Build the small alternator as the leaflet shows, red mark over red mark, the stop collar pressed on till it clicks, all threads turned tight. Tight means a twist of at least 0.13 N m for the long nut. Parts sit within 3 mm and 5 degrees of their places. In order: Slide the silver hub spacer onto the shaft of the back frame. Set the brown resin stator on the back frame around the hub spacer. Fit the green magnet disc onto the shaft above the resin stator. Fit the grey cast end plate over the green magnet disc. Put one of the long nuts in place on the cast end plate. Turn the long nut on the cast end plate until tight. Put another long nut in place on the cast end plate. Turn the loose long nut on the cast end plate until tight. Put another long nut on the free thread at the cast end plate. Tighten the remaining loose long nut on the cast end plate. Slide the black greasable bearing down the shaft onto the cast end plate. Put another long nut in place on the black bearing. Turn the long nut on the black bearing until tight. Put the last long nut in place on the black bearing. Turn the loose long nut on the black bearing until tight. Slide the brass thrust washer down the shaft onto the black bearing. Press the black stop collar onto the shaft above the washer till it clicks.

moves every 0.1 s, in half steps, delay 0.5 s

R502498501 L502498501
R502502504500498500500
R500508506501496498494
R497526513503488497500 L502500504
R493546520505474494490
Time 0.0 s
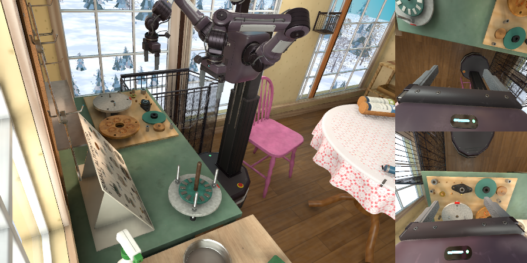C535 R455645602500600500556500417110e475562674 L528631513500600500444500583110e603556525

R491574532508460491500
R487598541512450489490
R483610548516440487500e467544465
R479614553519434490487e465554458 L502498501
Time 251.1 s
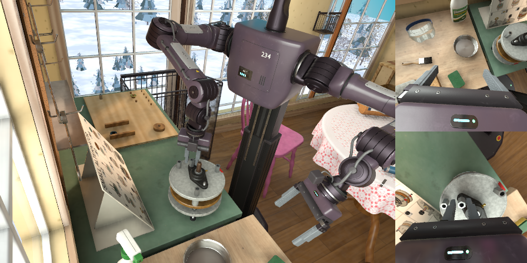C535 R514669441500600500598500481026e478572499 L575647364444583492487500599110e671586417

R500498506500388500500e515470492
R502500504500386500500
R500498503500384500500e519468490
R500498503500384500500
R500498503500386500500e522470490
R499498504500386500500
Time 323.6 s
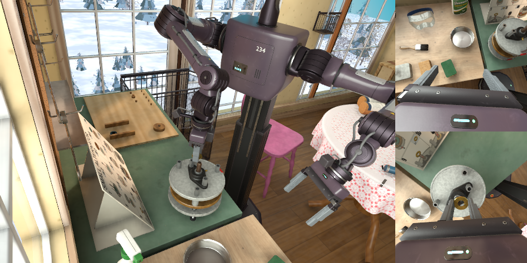C535 R519656432500600500522500598033e486561496 L587647378445583486476500597110e676586443

hold
hold
hold
hold
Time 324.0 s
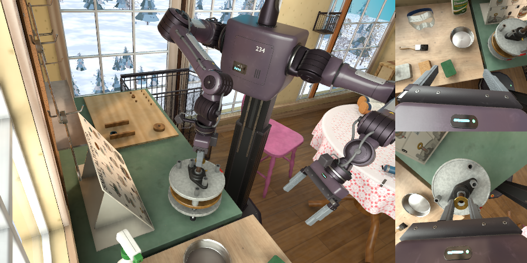C535 R520658430500600500519500598033e489563494 L586647379445583486476500597110e676586443

R498498506
R496498507
hold
hold
hold
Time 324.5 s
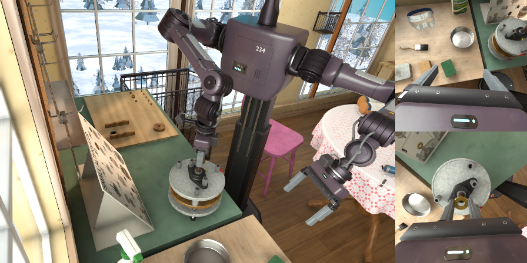C535 R521658430500600500519500598033e489563494 L587647379445583486476500597110e676586443

R499500504
R499502504
R499506504
R497510503
R499510504
R499510504
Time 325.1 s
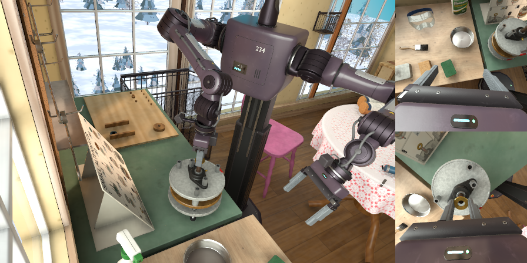C535 R520658430500600500519500598033e488563494 L587647379445583486476500597110e676586443

R499508504
R499504504
hold
hold
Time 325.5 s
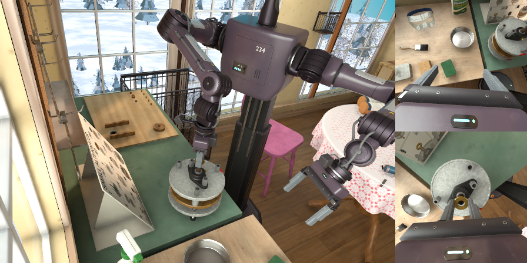C535 R520660430500600500519500598033e488563494 L587647379445583486476500597110e676586443

R499504504
R497510503
R496520505
R496530505
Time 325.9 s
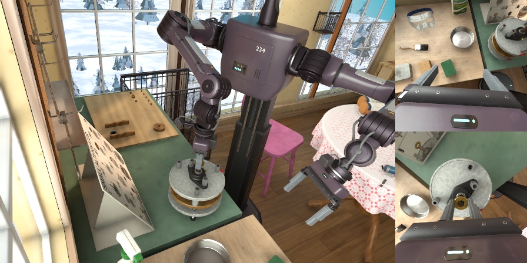C535 R520661430500600500519500598033e488565493 L587647379445583486476500597110e676586443

R496530505
R496524505
R496514505
hold
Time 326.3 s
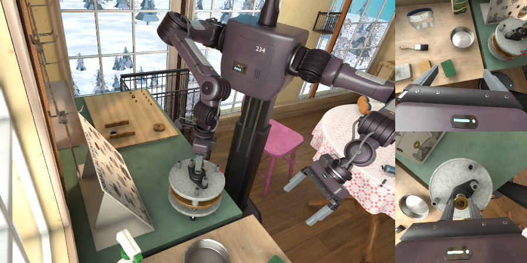C535 R520663430500600500519500598033e488565493 L587647379445583486476500597110e676586443

hold
R496500505
hold
hold
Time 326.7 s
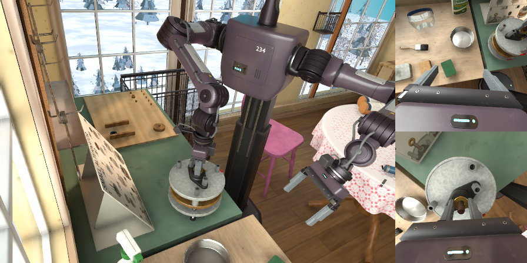C535 R520669430501600500519500598033e488569492 L587647379445583486476500597110e676586443

R499498504500500500500
hold
hold
hold
R499498504500500500514
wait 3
R500498503
hold
hold
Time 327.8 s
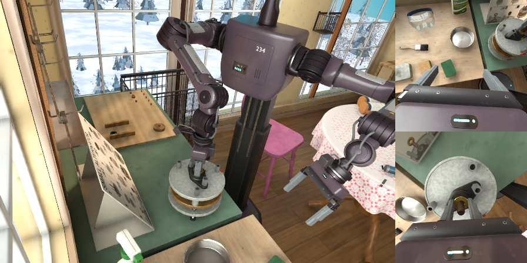C535 R520669430501600500519500598033e488569492 L587647379445583486476500597110e676586443

hold
hold
hold
R499496504499500502500
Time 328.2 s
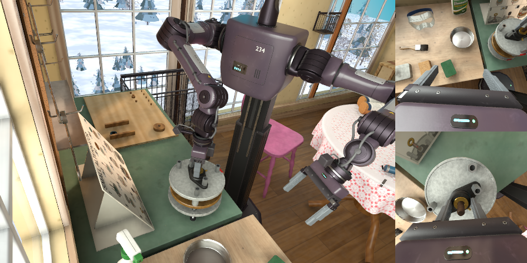C535 R520669431501600500519500598047e488569492 L587647379445583486476500597110e676586443

R496490505500500503500
R494478508
R488468514500502500500
R474464528500506500500
R457466542500510500500
R439482561500514500500
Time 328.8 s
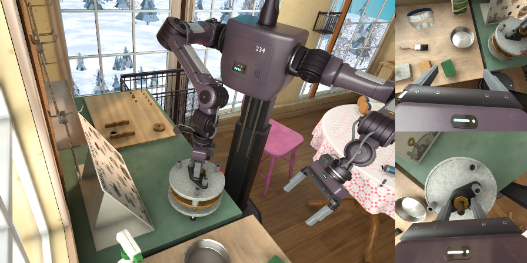C535 R520669431500600500519500598047e488569492 L587647379445583486476500597110e676586443

R423498573500516500500
R413516581500518500500e435500568
R412528583500520500500e440506572
R414536584500522500500e444516573
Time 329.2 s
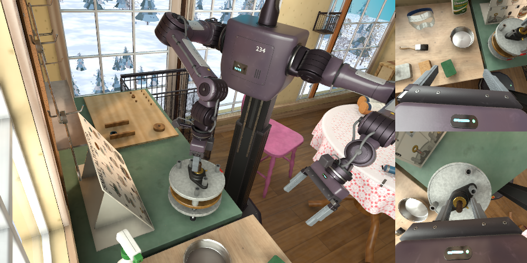C535 R517663433499600500521500598047e485565495 L587647378445583486476500597110e676586443

R414538584500520500500e450520575
R412538586500520500500e457518579
R412538586501520498497
R411536584500520500500
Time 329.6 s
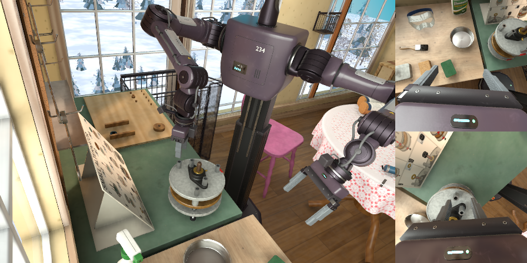C535 R501663448499600500533501595047e470564509 L587647379445583486476500597110e676586443

R411536584502520501500e472536586
R411534584502520501500e479538587
R411532584500520500500e488538586
R411530584500520500500e493538589
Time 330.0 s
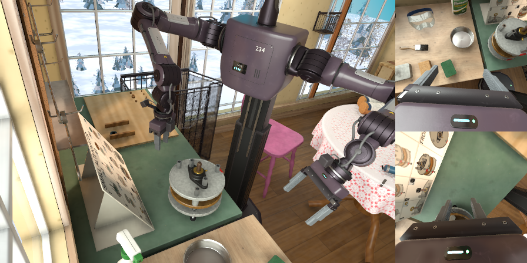C535 R482671466499600500547501588047e458567528 L587647379445583486476500597110e676586443

R410528586502522501500e500536578
R410530586500522503500
R411530584499520502500
R416528578500518500500
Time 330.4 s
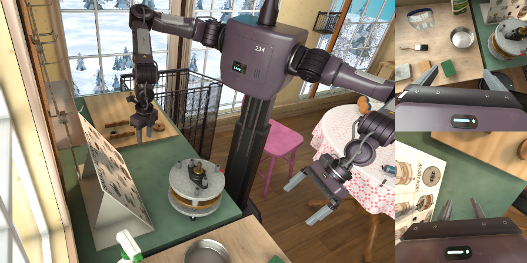C535 R462679484500600500560500580044e452574548 L587647379445583486476500597110e676586443

R423524573500518500500
R439520561500514500500
R454514545502510501500
R474508525500506503500
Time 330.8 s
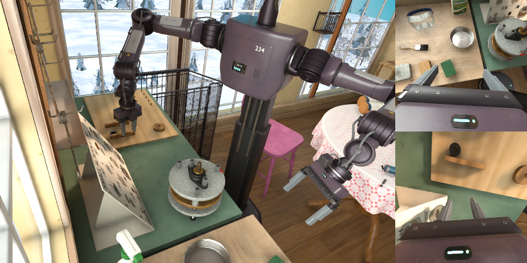C535 R442686502499600501572500569044e452581566 L587647379445583486476500597110e676586443

R490502512499504502500
R498500506
R500498503
hold
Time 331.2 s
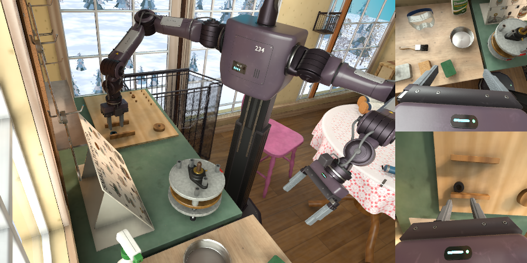C535 R425692518500600501581500559044e453584575 L586647379445583486476500597110e676586443

hold
hold
hold
R503498500
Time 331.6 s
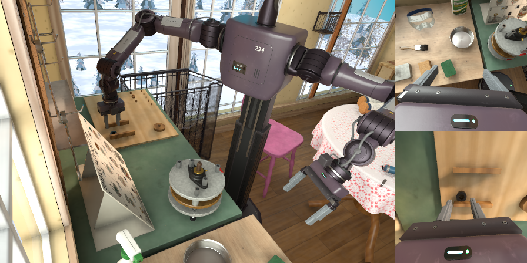C535 R421693521499600500583500556044e454584576 L586647379445583486476500597110e676586443

R504498498
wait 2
R502500501
hold
R502502501
R502506501
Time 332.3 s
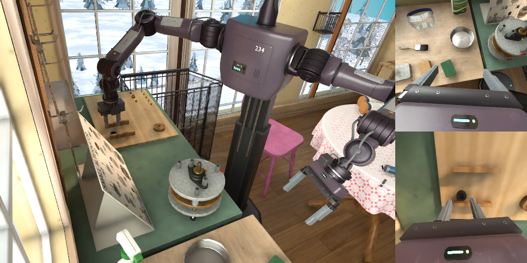C535 R421693521499600501583500556044e454584576 L586647379445583486476500597110e676586443

R502518501
R504536501
R504546501498500499500
R502542501
R502532501
R502518501
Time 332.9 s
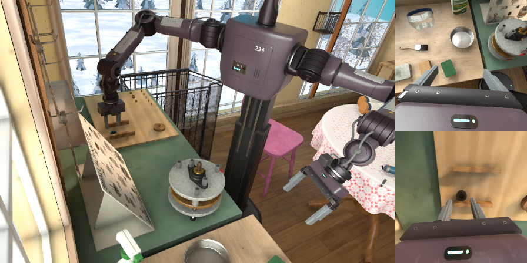C535 R421694521499600500583500556044e454585575 L586647379445583486476500597110e676586443

R502508501
hold
hold
hold
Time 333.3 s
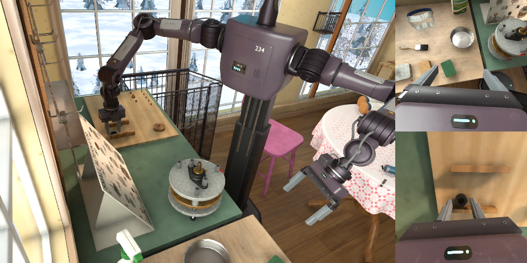C535 R422703521500600500583500556044e453588571 L586647379445583486476500597110e676586443

R502498501500500500460
R502498501500500500460
R502498501500500500460
hold
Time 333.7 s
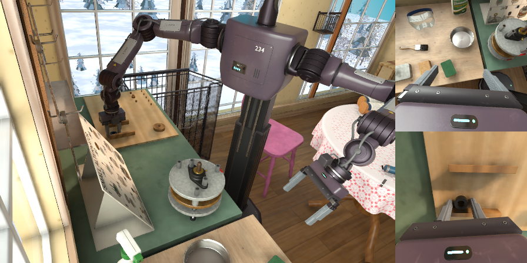C535 R422706521500600500583500556044e453589570 L587647379445583486476500597110e676586443

R502498501500500500462
hold
hold
hold
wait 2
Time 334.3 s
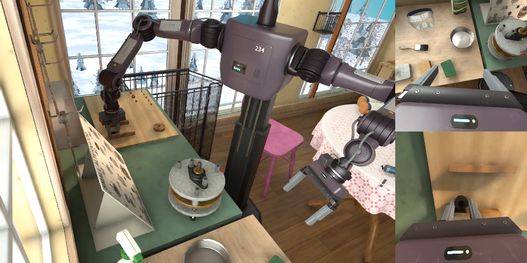C535 R422705521500600500583500556031e453589570 L586647379445583486476500597110e676586443

R500496503
R500488503
R502470501
R503454500
R511436493500498500500
R520426485500494500500
R537430468500488500500
R557440451500480500500
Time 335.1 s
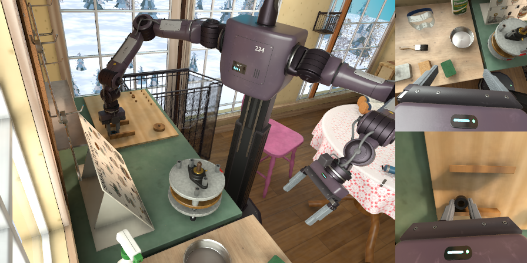C535 R422704521500600500583500556031e453588571 L586647379445583486476500597110e676586443

R574450434500474500500
R587460421501470498500e488484448
R592464415501468498500e487484432
R595466415500466500500e489484426
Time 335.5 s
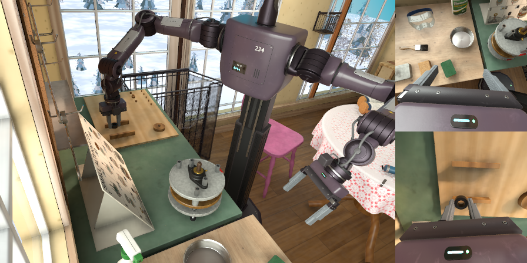C535 R425690518500600500581500559031e454585576 L586647379445583486476500597110e676586443

R596464416500466500500e493484418
R596464416500466500500e497482411
R596466416498466499500e506482400
R596466416498468499500e514466397
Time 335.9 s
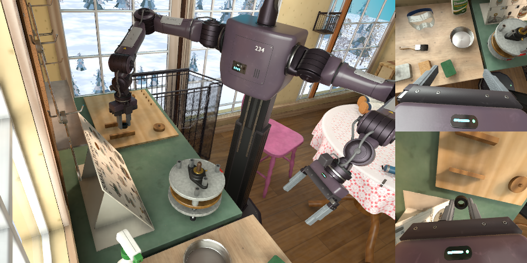C535 R441680503500600500567500574031e453582571 L586647379446583486476500597110e676586443

R595466415500468500500e523464392
R594464417500466500500e536460389
R594466417498466499500e546458395
R594464417498466499500e555468397
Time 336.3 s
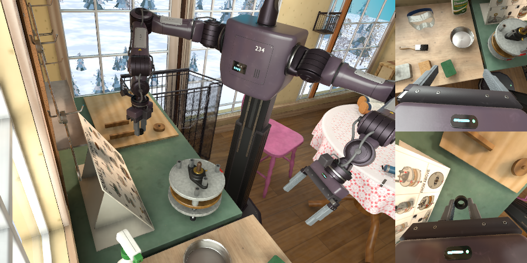C535 R462672483499600500546500589031e451578554 L587647379445583486476500597110e676586443

R592464418500468500500e561480402
R592464418500468500500e569486406
R591468420498468499500e585470412
R588472423498468499500e588470423
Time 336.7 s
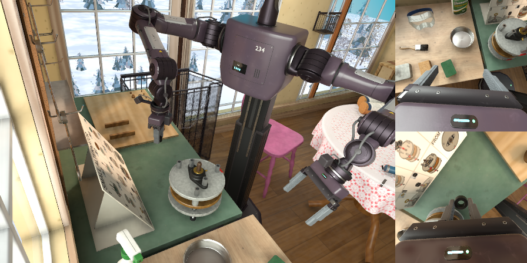C535 R483665464499600500522500598031e456570531 L587647379445583486476500597110e676585443

R572480436497474500500e578486438
R557492451497480500500
R534504469498486499500
R517510486500492500500
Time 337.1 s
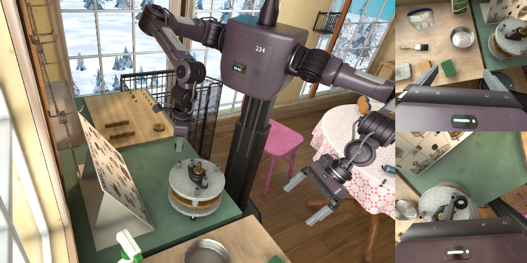C535 R504657445500600501497499600031e469564510 L587647379445583486476500597110e676586443

R505508497
R500504503
R502502504498500499500
R502500504
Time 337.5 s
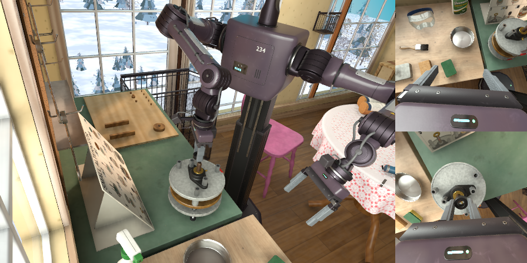C535 R519655431500600500478500598031e486560496 L587647378445583486476500597110e676586443

hold
hold
hold
hold
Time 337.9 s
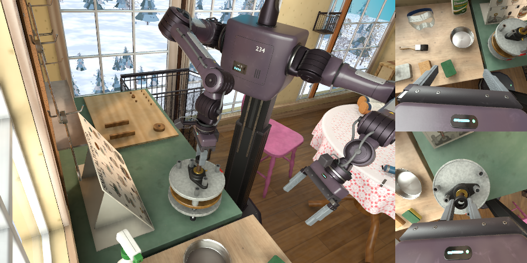C535 R520657430500600500476500597031e489561494 L587647379445583486476500597110e676586443

R498498506
R496498507
hold
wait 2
R500500503
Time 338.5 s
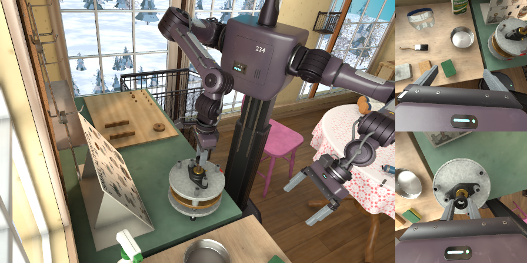C535 R521657430500600500476500597031e489562494 L587647379445583486476500597110e676586443

R500502503
R500504503
R500506503
R499508504
R499510504
R499510504
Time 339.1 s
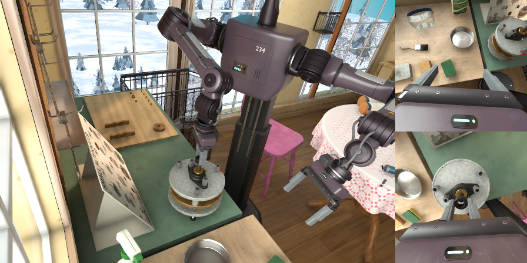C535 R520657430500600500476500597031e488562494 L587647379445583486476500597110e676586443

hold
hold
hold
R499506502
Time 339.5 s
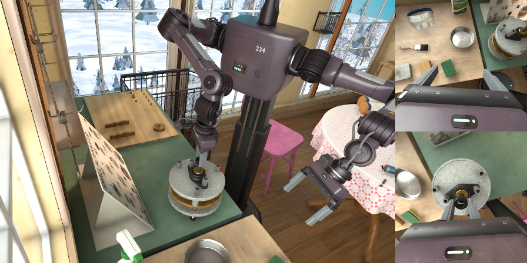C535 R520658430500600500476500597031e488563494 L587647379445583486476500597110e676586443

R499514502
R497524503
R497530503
R499524502499500502500
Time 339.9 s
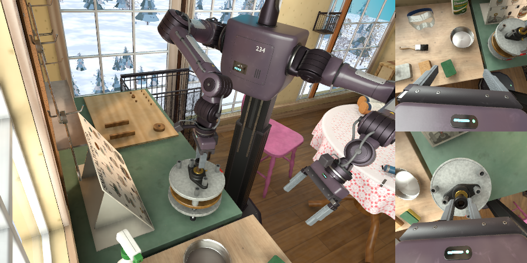C535 R521660430500600500476500597031e488564493 L587647379445583486476500597110e676586443

R499510502
hold
R497498503
hold
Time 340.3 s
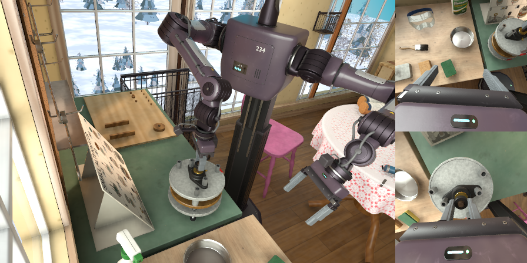C535 R521664430500600500476500597031e489565493 L587647379445583486476500597110e676586443

hold
R497502500
R497506500
R497508503
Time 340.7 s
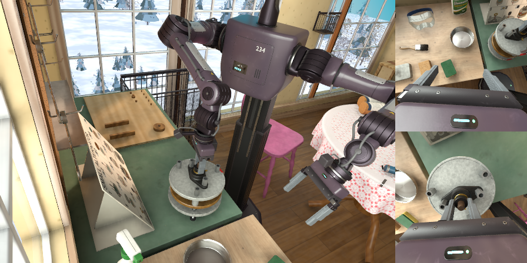C535 R521667430500600500476500597031e489567492 L587647379445583486476500597110e676586443

R496512502
R496516502
R496520502
R497522503
R497524503
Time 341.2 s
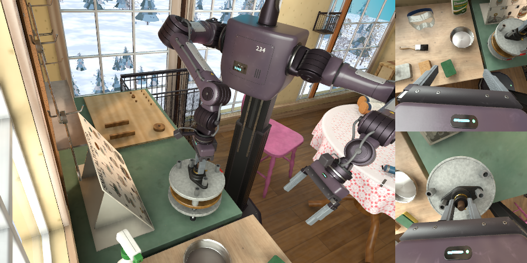C535 R521667430500600500476500597031e489568492 L587647379445583486476501597110e676585443

R497524503
hold
hold
R497516500
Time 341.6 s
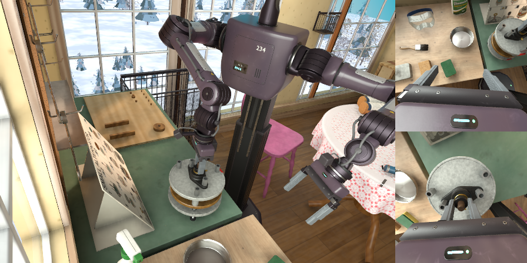C535 R521667430499600499476501597031e489568492 L587647379445583486476501597110e676585443

R497510500
R497506500
R497500500
R497496500
R497490500
hold
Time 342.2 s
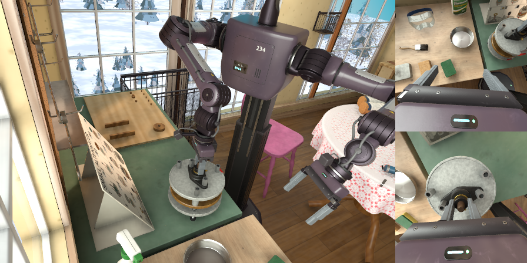C535 R521668430499600500476500597031e489569491 L587647379445583486476500597110e676585443

hold
R499498504
hold
R499498504500500500500
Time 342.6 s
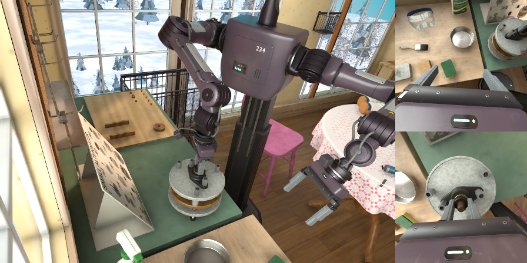C535 R521668430499600500476500597031e489568492 L587647379445583486476500597110e676585443

hold
hold
hold
hold
hold
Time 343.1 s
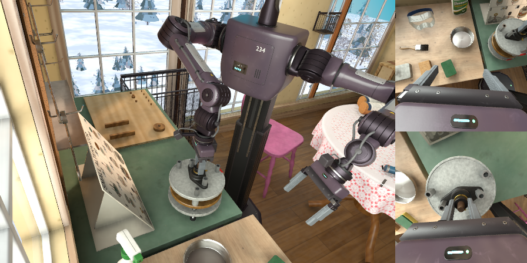C535 R521668430500600500476500597031e489568492 L587647379445583486476500597110e676586443

R499498504500500500511
hold
hold
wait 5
R499492502
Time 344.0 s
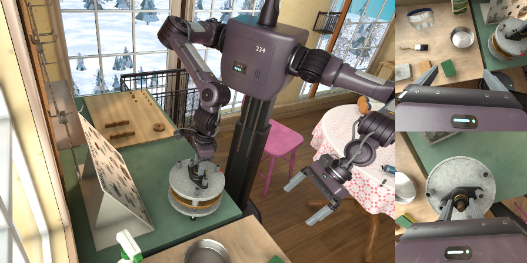C535 R520668431499600500476500597042e489568492 L587647379445583486476500597110e676586443

R499482502
R499470502
R499458504
R499442507
R500430516500500500507
R499432536e487454525
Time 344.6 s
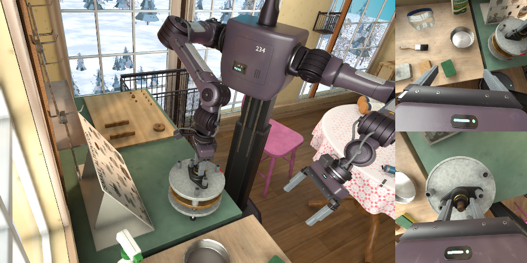C535 R520667430499600500476500597042e489568492 L587647379445583486476500597110e676586443

R499442554500500500517e482444537
R498458574e470456545
R498474587500500500523e460474547
R498484580
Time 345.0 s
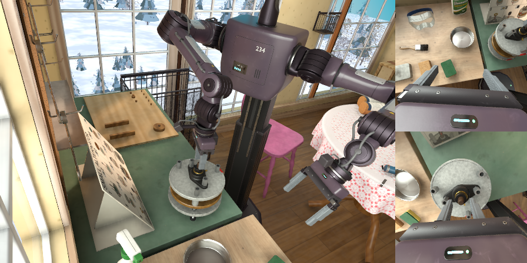C535 R520658431499600500476500597042e488563494 L587647379445583486476500597110e676586443

R498490564
R499496541
R502498520
R501500508
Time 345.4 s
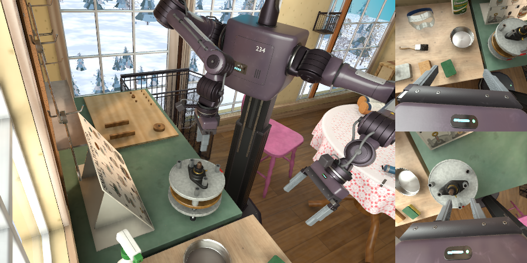C535 R520646441499600499476501597052e483552502 L587647379445583486476500597110e676586443

hold
hold
hold
hold
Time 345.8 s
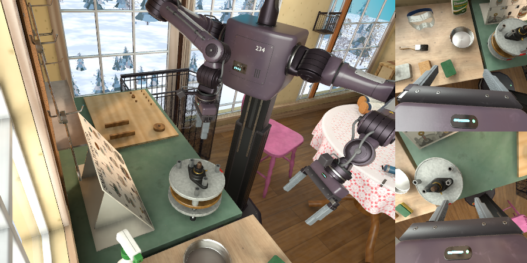C535 R520643455499600499476501597065e476550510 L587647379445583486476500597110e676585443

hold
hold
hold
hold
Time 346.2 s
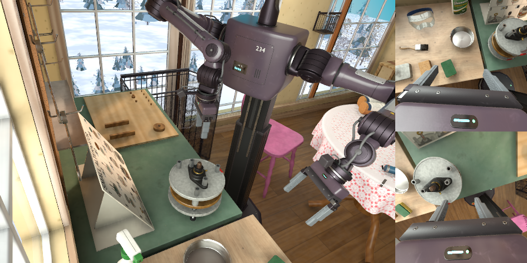C535 R520643455499600499476500597065e475550511 L587647379445583486476500597110e676585443

hold
hold
hold
hold
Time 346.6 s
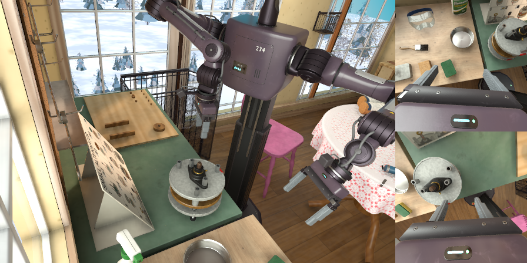C535 R520643455499600499476500597065e475550511 L587647379445583486476500597110e676585443

R500498503
hold
hold
hold
